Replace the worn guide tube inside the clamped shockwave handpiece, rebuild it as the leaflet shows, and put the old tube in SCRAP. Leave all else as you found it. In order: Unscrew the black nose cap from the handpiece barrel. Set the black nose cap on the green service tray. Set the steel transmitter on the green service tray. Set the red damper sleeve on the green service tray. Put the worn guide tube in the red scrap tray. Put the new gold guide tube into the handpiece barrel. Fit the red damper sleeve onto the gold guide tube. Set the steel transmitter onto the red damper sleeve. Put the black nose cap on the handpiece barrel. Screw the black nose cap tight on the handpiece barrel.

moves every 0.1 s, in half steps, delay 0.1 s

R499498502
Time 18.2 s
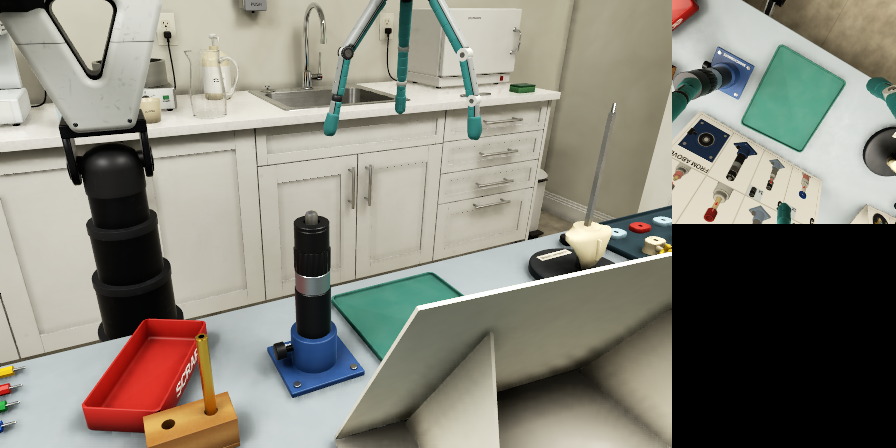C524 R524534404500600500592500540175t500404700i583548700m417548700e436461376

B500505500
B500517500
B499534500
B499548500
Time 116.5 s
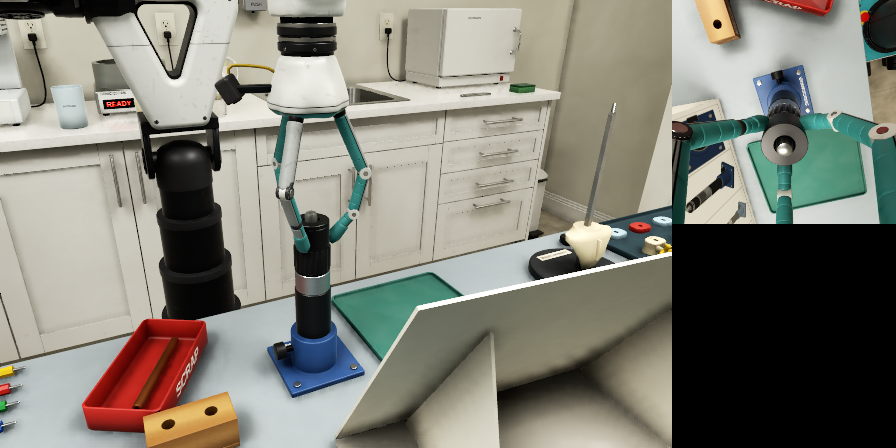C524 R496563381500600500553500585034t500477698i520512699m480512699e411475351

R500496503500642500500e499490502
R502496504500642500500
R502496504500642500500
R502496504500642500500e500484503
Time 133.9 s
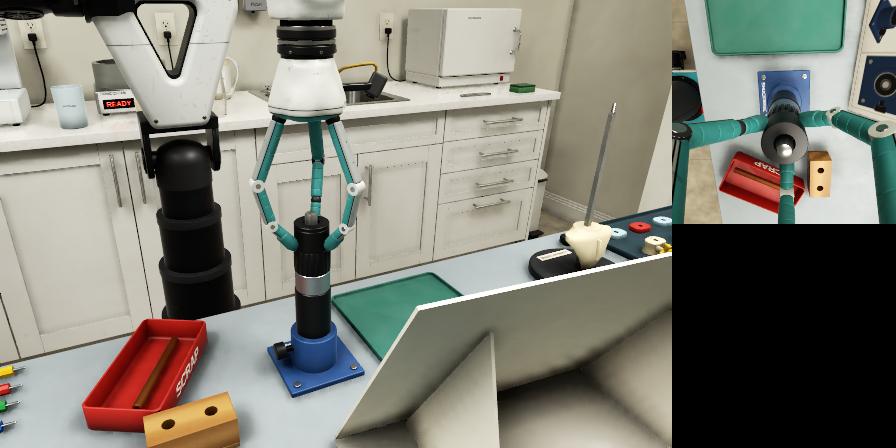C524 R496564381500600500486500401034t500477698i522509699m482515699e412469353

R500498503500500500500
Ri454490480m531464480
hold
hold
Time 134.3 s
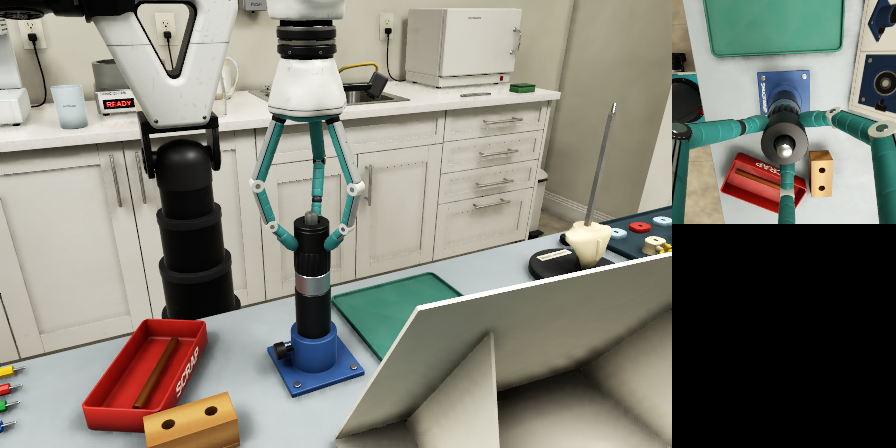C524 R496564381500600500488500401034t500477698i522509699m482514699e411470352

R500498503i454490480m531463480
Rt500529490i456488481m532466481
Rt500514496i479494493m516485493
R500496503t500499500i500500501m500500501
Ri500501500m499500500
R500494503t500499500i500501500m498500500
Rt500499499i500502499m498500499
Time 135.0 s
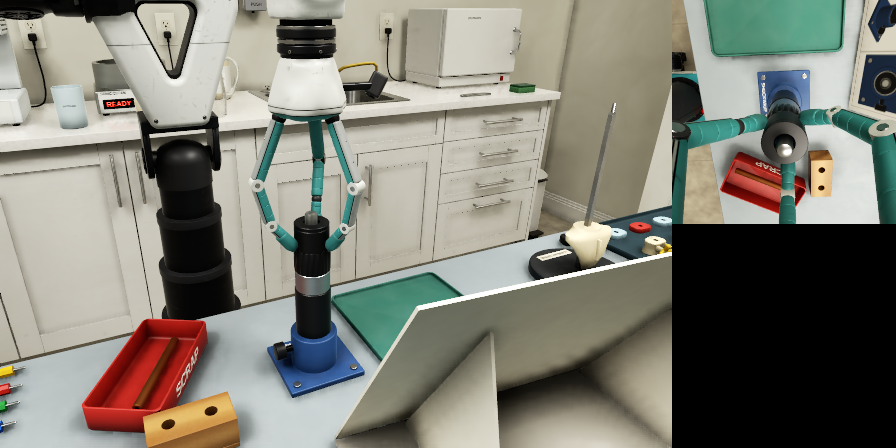C524 R496563381500600500487500401039t500475699i525510699m480516699e411469352

R500492503t500497500i502502500m497501500
R500484503t500490501i507506500m491503500
R502468504t500485501i511509500m486505500
R503444503t500483500i514510500m484507500
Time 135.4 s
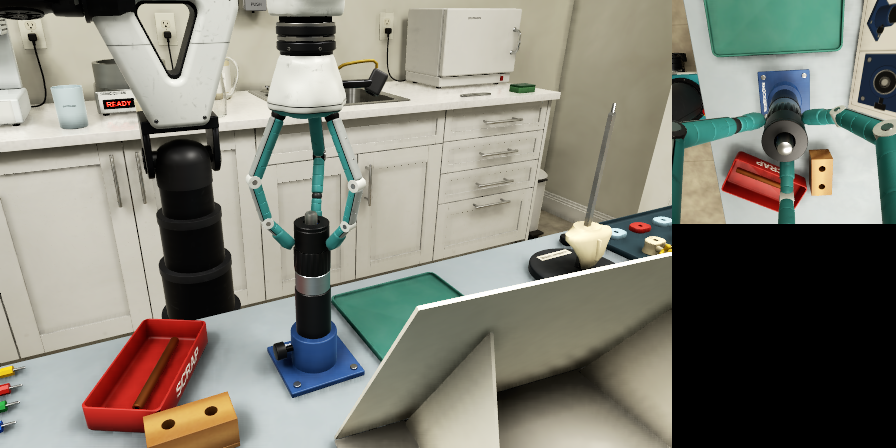C524 R496561381500600500487500401058t500463699i532517699m471519699e411468353

R503416503t500485500i513509500m485507500
R499400507499500502500
R495398516e486442514
R492408522
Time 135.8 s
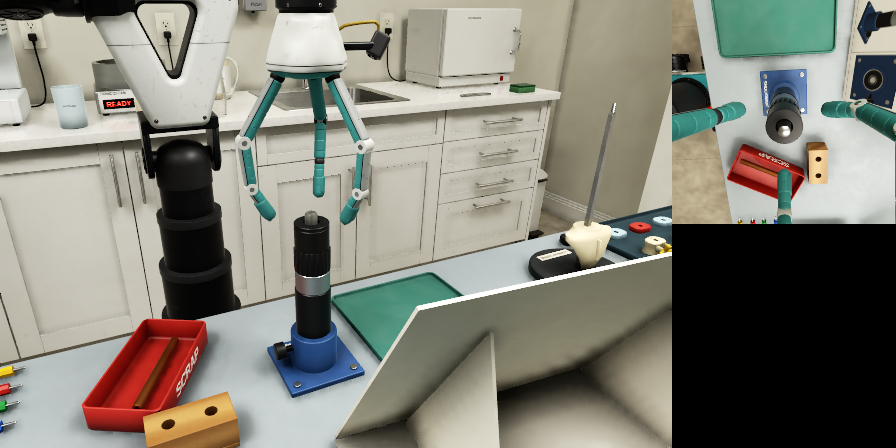C524 R496549381500600500487500401088t500449699i544525699m456526699e409461354

R492422522
R493446518
R497470510
hold
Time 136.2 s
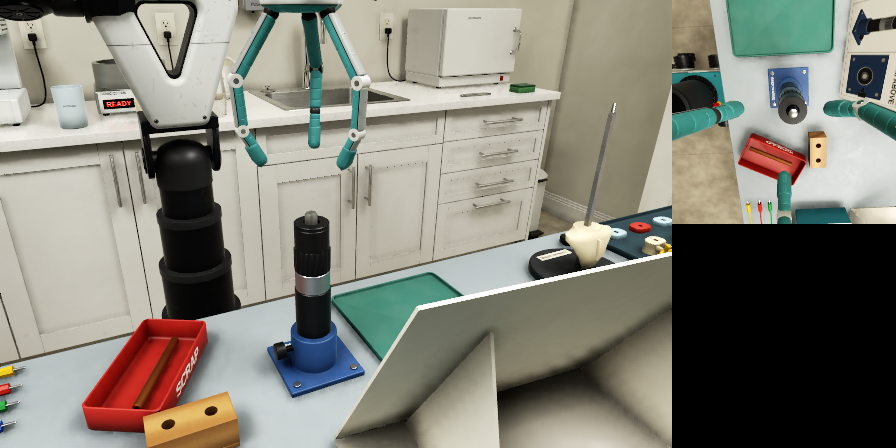C524 R495536384500600500487500401089t500449699i544525699m456526699e408455356

hold
hold
hold
hold
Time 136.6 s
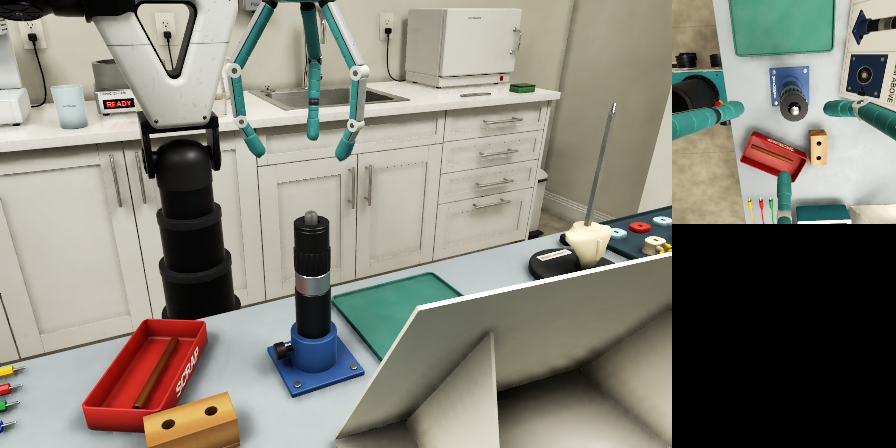C524 R494536384500600500487500401089t500449699i544525699m456526699e408454356

hold
hold
hold
hold
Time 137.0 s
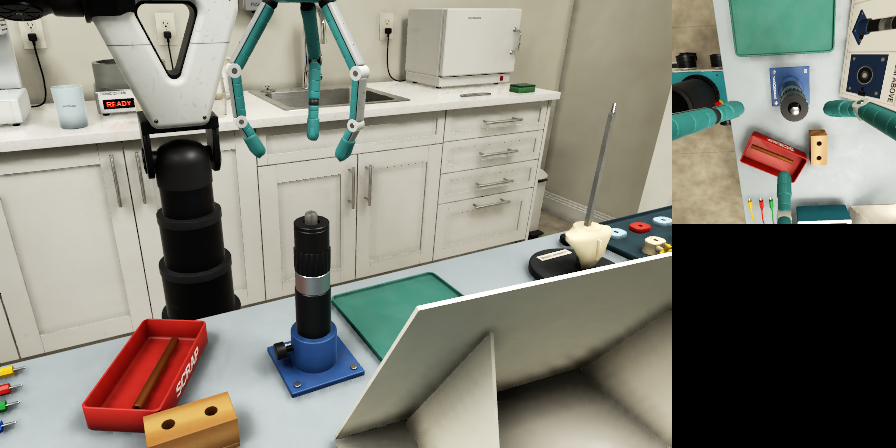C524 R494536384500600500487500401089t500449699i544525699m456526699e408454356

hold
hold
hold
hold
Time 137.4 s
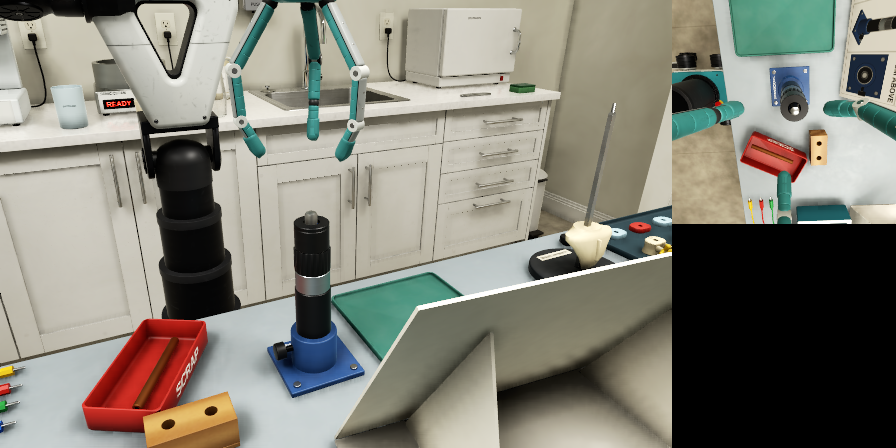C524 R494536384500600500487500401089t500449699i544525699m456526699e408454356

done
